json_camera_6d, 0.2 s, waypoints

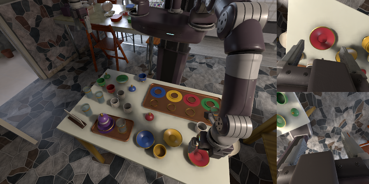R -354 -413 839, 4 67 74, -83 -39 40, 94. L 259 236 507, 4 67 74, -98 -13 17, 94. Base. Camera 1433, -4 -67 -74
{"right": {"position": [-0.354, -0.413, 0.839], "rotation": [-0.557, 0.631, -0.539, -0.830, -0.393, 0.396], "gripper": 0.094}, "left": {"position": [0.259, 0.236, 0.507], "rotation": [-0.208, 0.734, -0.647, -0.977, -0.131, 0.166], "gripper": 0.094}, "base": [0.000, 0.000, 0.000]}

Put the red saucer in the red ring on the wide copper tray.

{"right": {"position": [-0.354, -0.412, 0.838], "rotation": [-0.557, 0.632, -0.539, -0.830, -0.393, 0.397], "gripper": 0.094}, "left": {"position": [0.262, 0.258, 0.535], "rotation": [-0.208, 0.735, -0.645, -0.977, -0.131, 0.165], "gripper": 0.094}, "base": [0.000, 0.000, 0.000]}
